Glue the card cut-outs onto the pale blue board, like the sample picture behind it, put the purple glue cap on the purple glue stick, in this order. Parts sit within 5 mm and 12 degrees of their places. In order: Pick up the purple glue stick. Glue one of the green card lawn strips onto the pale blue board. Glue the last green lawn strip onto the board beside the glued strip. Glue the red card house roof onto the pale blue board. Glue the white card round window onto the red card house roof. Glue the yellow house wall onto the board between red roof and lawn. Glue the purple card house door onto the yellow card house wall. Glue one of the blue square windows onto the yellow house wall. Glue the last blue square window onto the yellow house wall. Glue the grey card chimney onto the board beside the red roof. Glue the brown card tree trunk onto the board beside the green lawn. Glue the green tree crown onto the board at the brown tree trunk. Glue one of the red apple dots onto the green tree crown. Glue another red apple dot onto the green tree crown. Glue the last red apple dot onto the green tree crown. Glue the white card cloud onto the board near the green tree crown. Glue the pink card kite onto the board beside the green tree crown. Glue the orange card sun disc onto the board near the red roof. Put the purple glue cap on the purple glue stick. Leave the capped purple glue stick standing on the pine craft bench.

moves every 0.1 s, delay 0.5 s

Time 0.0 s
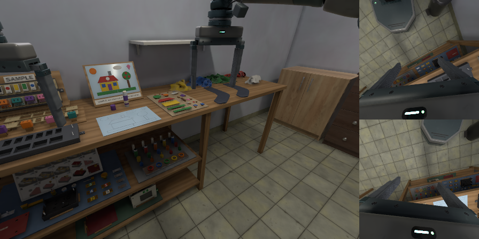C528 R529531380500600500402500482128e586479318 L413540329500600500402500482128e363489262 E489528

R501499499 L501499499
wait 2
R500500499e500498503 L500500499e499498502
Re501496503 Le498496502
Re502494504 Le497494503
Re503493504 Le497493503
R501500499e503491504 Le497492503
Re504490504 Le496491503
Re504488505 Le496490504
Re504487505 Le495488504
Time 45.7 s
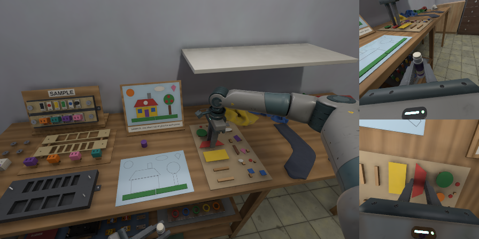C538 R541641385500600500484500599037e611560339 L489652298570542557563500423027e361601272 E488539

R475490453500510500500
R469496444499511500500
R467498440499512500500
R467499440499512500500
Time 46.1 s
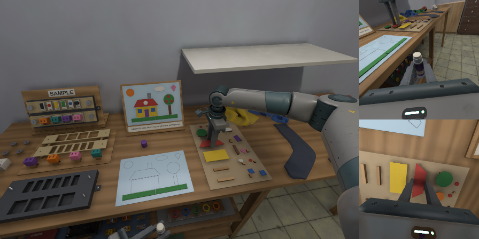C538 R540638385500600500484500599037e611560339 L489652298570542557563500423027e361601272 E488539

R467499439499512500500e482506509
R468500439498513500500e477505511
R468500439498513501500
R467500439498513501500
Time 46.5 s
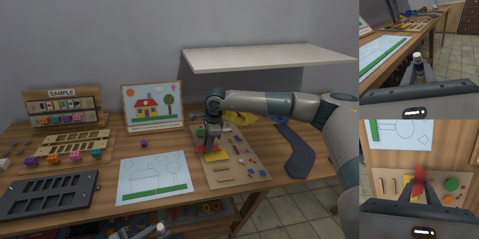C538 R532635370500600501495499600037e612559339 L489652298570542557563500423027e361601273 E488539

R467500439498513501500
R467500439498513501500
R468500439498513500500
R468500440497513500500
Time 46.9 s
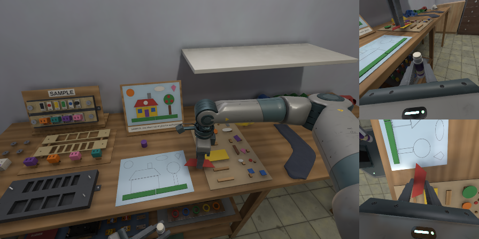C538 R521635350500600500510500600037e606560342 L489651298570542557563500423027e361601273 E488539

R467500440497513501500
R467500440498513501500e442516508
R468500440498512501500
R469500440498512501500
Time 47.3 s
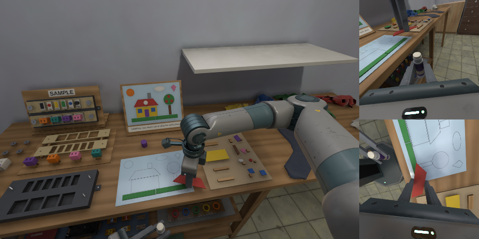C538 R509635330499600498525502597037e595564346 L489651298570542557563500423027e361601273 E488539

R474503450498510500500
R482508465499507500500
R491510481499504500500
hold
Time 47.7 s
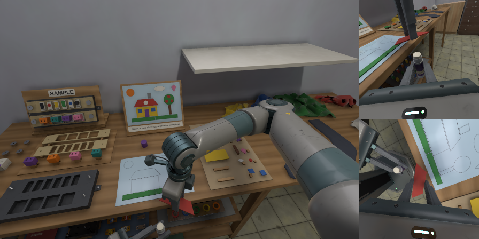C538 R498635310498600496539504592037e577570350 L489651298570542557563500423027e361601273 E488539

hold
hold
hold
R495500501501500500500
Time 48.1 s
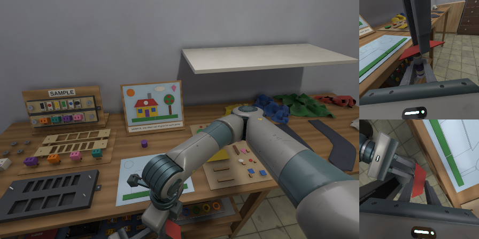C538 R490637294498600495549505587037e558576351 L489652298570542557563500423027e362601273 E488539

R491500504502500499500
R487500507
R486500509503500499500
R486500509503500499500
R486499509503499499500
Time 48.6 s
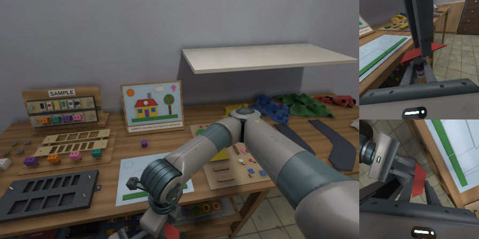C538 R489638293497600495550506586037e556578350 L489652298570542557563500423027e361601272 E488539

R487494512502497499500
R488490518501494500500
R487490530501488501500
R484494543501483501500
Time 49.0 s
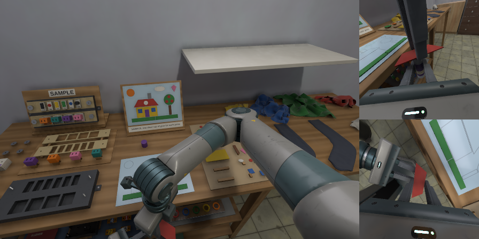C538 R486638295499600497550504586037e552577350 L489652298570542557564500423027e362601273 E488539

R481499554501479500500
R479502559501478500500
R480504557501477500500e504487503
R481505554501477501500e501489502
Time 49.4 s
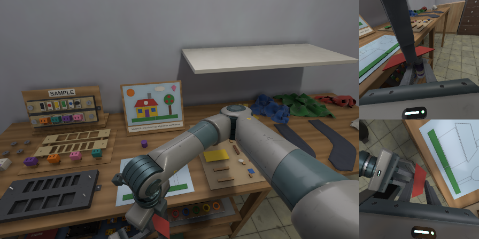C538 R481637299500600499548501588037e548575351 L489651298570542557563500423027e362601273 E488539

R483506551501477501500e500490502
R483507549500477501500
R483508549501478501500
R484507545501480501500
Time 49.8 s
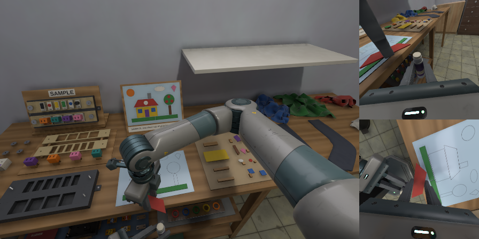C538 R474636316501600499527500596037e551570352 L489652298570542557563500423027e361601273 E488539

R489505531501486501500
R495502515
hold
hold
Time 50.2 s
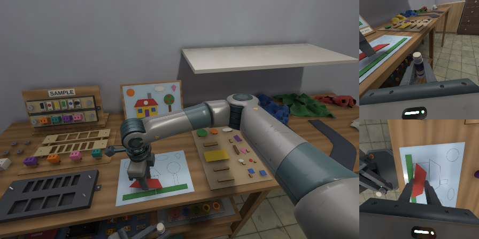C538 R468638334500600499500501600037e551566353 L489651298570542557563500423027e361601273 E488539

hold
hold
hold
hold
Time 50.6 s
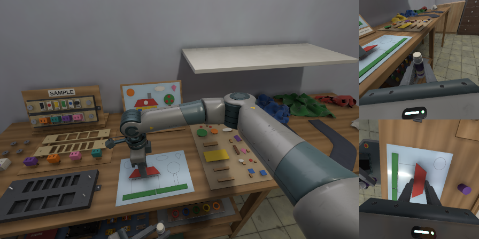C538 R464640346500600499482501598037e548565352 L489651298570542557563500423027e362601272 E488539

R502499500
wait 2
R501503499
R501507499
R501509499
R501508499
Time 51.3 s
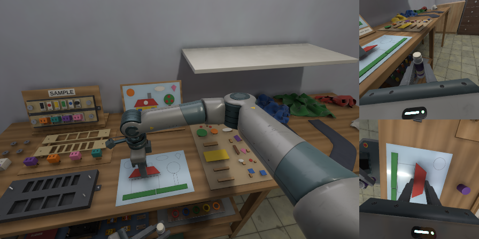C538 R464640346500600500482500598037e549565352 L489651298570542557563500423027e361601273 E488539

hold
hold
hold
R501500499500500500510
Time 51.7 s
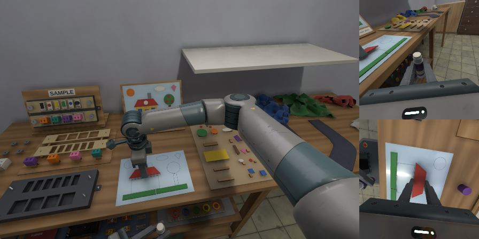C538 R464642346500600500482500598037e549566352 L489651298570542557563500423027e361601273 E488539

R501500499500500500506
R501499499
R503490500500499500500
R507481501500498500500
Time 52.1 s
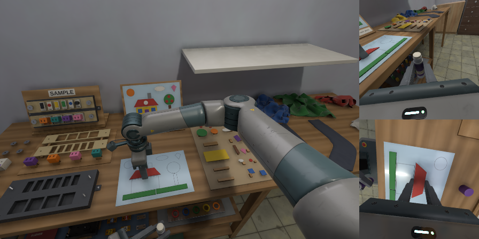C538 R464643346500600500482500598037e549567352 L489651298570542557563500423027e361601273 E488539

R522480503499491500500
R537486505498484501500
R550493507497479501500
R554496508496477501492
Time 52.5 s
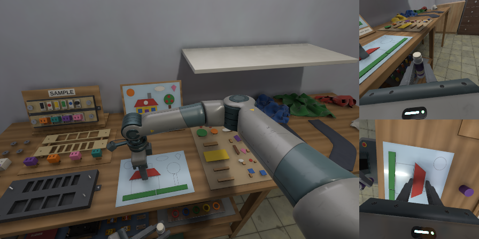C538 R464643346500600500482500598043e548567352 L489651298570542557563500423027e361601273 E488539

R555497508496477501500
R554497508496477501496
R554497508497477501500
R554497508497477501500
